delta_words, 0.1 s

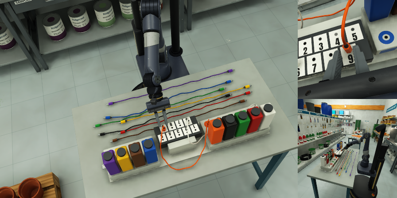R -60 1317 711, 17 70 -69, -96 -2 -26, 24. Base. Camera 1443, -8 83 54, 100 10 0

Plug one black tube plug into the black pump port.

R left 8 up 20 away 32 tipaway 4 cw 3 tipright 2
